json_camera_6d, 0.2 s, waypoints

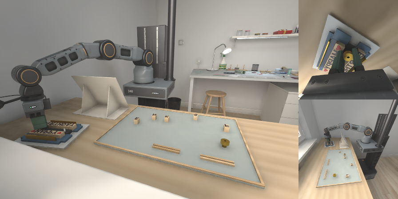R -427 94 552, 0 95 33, -55 -27 79, 24. Base. Camera 312, -1 -94 -33
{"arm": {"position": [-0.427, 0.094, 0.552], "rotation": [-0.837, 0.177, -0.517, -0.547, -0.275, 0.791], "gripper": 0.024}, "base": [0.000, 0.000, 0.000]}

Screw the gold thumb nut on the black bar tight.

{"arm": {"position": [-0.427, 0.094, 0.552], "rotation": [-0.995, 0.041, -0.090, -0.098, -0.319, 0.943], "gripper": 0.000}, "base": [0.000, 0.000, 0.001]}
